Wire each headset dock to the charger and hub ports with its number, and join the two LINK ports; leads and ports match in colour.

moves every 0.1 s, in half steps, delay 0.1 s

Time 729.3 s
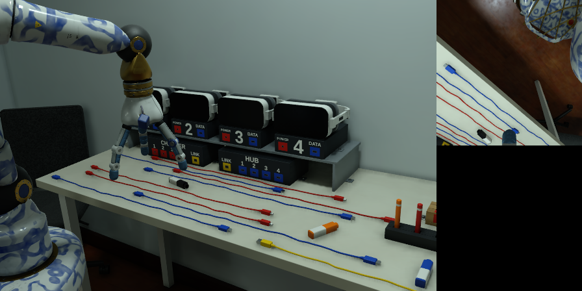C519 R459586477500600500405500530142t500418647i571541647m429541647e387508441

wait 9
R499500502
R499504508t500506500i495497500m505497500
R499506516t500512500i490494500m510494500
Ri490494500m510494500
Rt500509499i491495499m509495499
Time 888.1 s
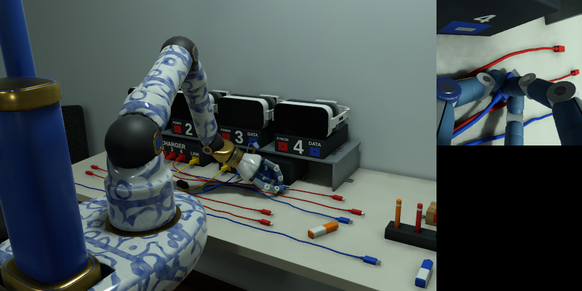C519 R540646572582557495524458413006t500486646i503501641m491513646e474538539

Rt500507497i502502501m505490496
Rt500506498i503502502m503491497
R500494500
R498472499500504500500
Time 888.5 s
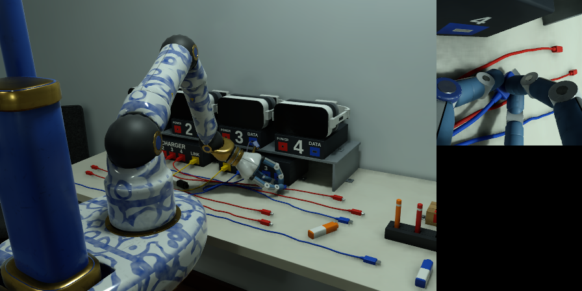C519 R540645572582557495524457413008t500485647i505503643m491513646e474537539

R491452495500510500500
R468456481500520500500
R447470470500528500500t500507497m504490497
R433492466500530500500t500508496i498499499m505490496
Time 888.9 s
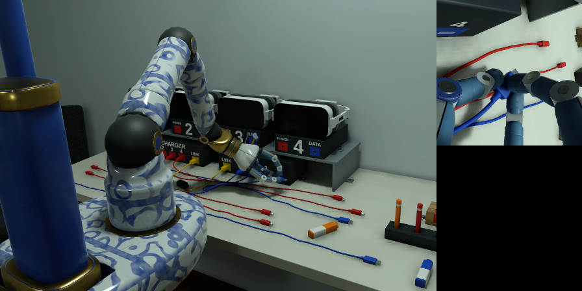C519 R535637569581557486515458410009t500485647i506504644m491513647e472531536

R431514465501532498500t500510495i497498498m507489495
R433528466501532498500i496497497m508488494
R439534468500528500500t500511495i496497497m510487493
R457540476500518500500t500512494i496498497m510486492
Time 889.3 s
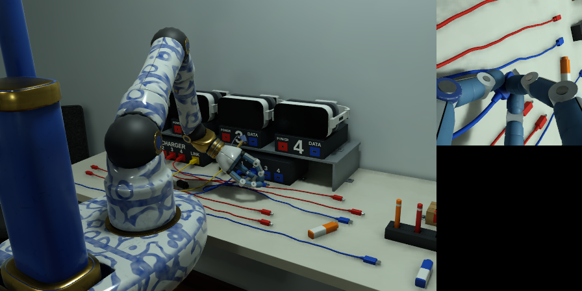C519 R520640561576557469494459409006t500486646i503502642m491513647e468535539

R477542486500510500500
R489528494t500510495i499500500m508487494
Rt500508496i502501502m505488495
hold
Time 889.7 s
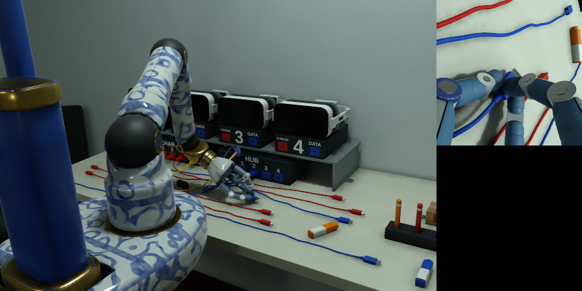C519 R516647558574557464488459410005t500486646i502501641m492513646e467540541

hold
Rt500507497i502502501m503489496
R500500500t500506497i503502501m502490497
R500504500
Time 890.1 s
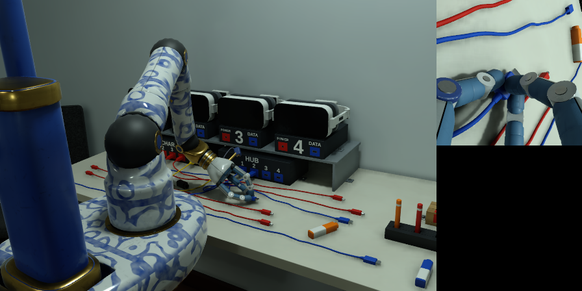C519 R516647558574557464488459410007t500486646i504502643m491513646e467540541

R500508500
R500508500
R500508500
R500508500
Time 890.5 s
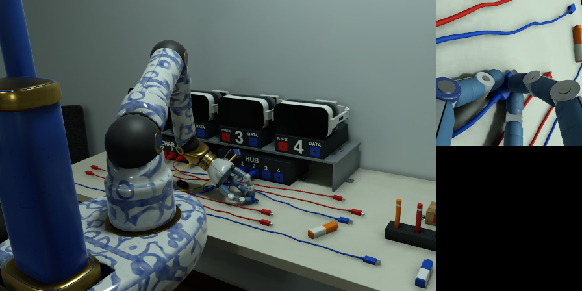C519 R516649558574557464488459410009t500485646i506504643m490513647e467541541

R500498500i499500500m505490497
R499498497i499499500m506489496
hold
Rm507490495
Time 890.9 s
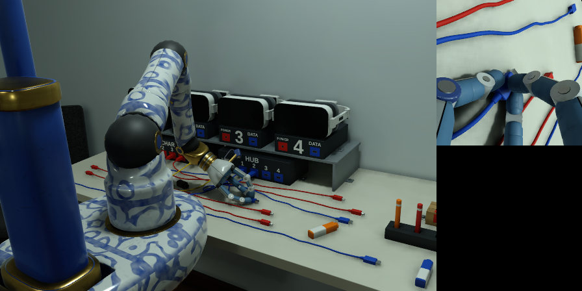C519 R516649558574557464488459410009t500486646i506503643m490513647e467541541

hold
hold
R500494500t500505498m506493496
R500492500t500502499m502497499
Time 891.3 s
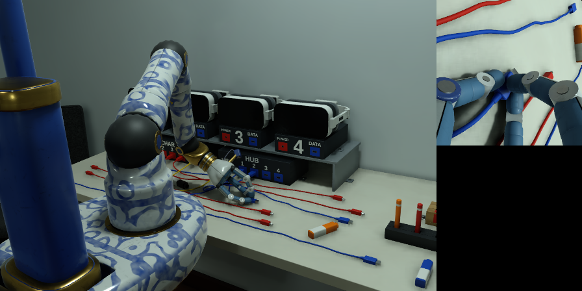C519 R516649558574557464488459410009t500486646i506503643m490513647e467541541

R500494500t500499500m499500500
Ri501501500m498500500
Rt500498500i502501500m497500500
Rt500498500i503502500m497501500
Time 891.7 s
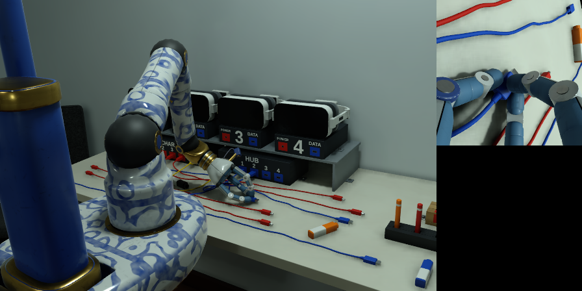C519 R516648558574557464488459410011t500484646i506503643m489514647e467540541

Rt500495500i507504501m494502500
Rt500494500i509506502m494500500
Rt500496500i509505503m495498500
Ri507504502m497497499
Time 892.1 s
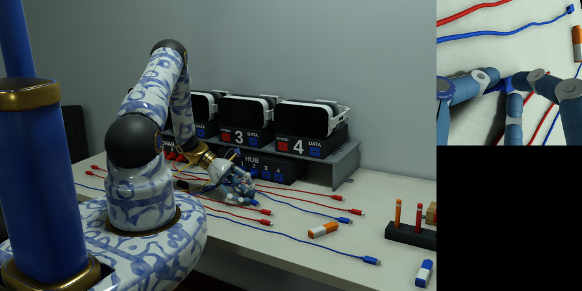C519 R516648558574557464488459410023t500479646i513507644m483515647e467540541

Ri505503502
R497490501t500497500i505503501m496500500
R493478502t500499500i503501501m498499500
R493462502t500499500i502501500
